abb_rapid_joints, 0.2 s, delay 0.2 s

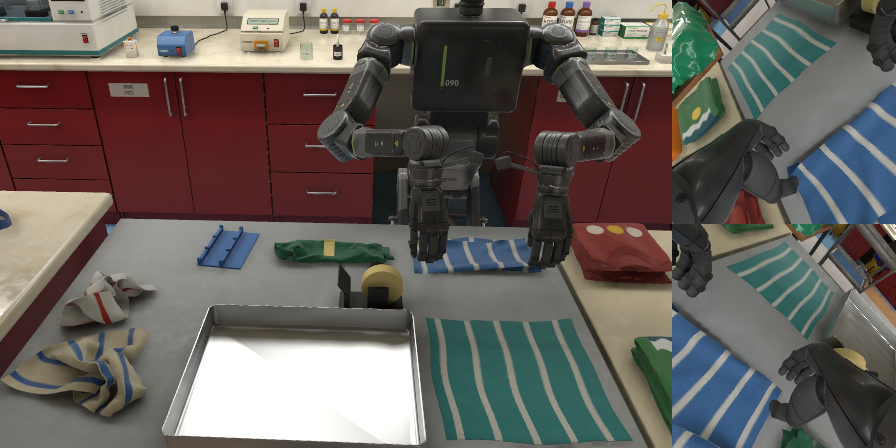R joints 61 21 -49 78 42 -89 32, 578 -126 866, -27 -2 -96, 96 12 -27, 39, tips 15 20 124, 21 74 125, 3 74 126, -13 74 122, -27 76 109. L joints 66 17 -58 73 46 -88 41, 578 88 859, -31 1 -95, -95 6 31, 39, tips 15 -20 124, 21 -74 125, 4 -74 125, -13 -74 122, -27 -76 110. Torso joints 277. Base. Camera 1604 -273 1520, -86 -5 -51, -5 100 0
T_ROB_R: MoveAbsJ [61.3,20.9,-49.1,78.3,42.3,-89.3,31.9], vmax, fine, tool0;
T_ROB_R: g_MoveTo 38.6;
T_ROB_R: Set_thumb [15.1,20.0,124.1];
T_ROB_R: Set_index [21.4,73.6,125.3];
T_ROB_R: Set_middle [3.5,73.6,125.6];
T_ROB_R: Set_ring [-12.5,74.2,121.9];
T_ROB_R: Set_little [-27.3,75.9,109.3];
T_ROB_L: MoveAbsJ [66.3,17.5,-57.8,73.3,45.9,-87.9,40.5], vmax, fine, tool0;
T_ROB_L: g_MoveTo 38.6;
T_ROB_L: Set_thumb [15.1,-20.1,124.2];
T_ROB_L: Set_index [20.9,-73.8,125.4];
T_ROB_L: Set_middle [4.1,-73.6,125.1];
T_ROB_L: Set_ring [-12.5,-74.3,121.7];
T_ROB_L: Set_little [-27.4,-76.1,109.6];
Set_torso [276.5];
Set_base [0.0,0.0,0.0];

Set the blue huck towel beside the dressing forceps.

T_ROB_R: MoveAbsJ [58.4,25.6,-48.2,87.7,44.5,-82.9,23.5], vmax, fine, tool0;
T_ROB_R: g_MoveTo 42.1;
T_ROB_R: Set_thumb [14.6,18.7,124.1];
T_ROB_R: Set_index [21.4,75.3,125.3];
T_ROB_R: Set_middle [3.5,75.6,125.6];
T_ROB_R: Set_ring [-12.5,75.8,121.9];
T_ROB_R: Set_little [-27.8,77.1,109.3];
T_ROB_L: MoveAbsJ [65.0,21.9,-57.6,84.9,41.2,-87.2,45.1], vmax, fine, tool0;
T_ROB_L: g_MoveTo 44.1;
T_ROB_L: Set_thumb [15.0,-17.0,124.2];
T_ROB_L: Set_index [20.9,-77.1,125.4];
T_ROB_L: Set_middle [4.0,-76.5,125.1];
T_ROB_L: Set_ring [-12.5,-77.6,121.7];
T_ROB_L: Set_little [-27.5,-79.9,109.7];
Set_base [0.0,0.1,0.0];
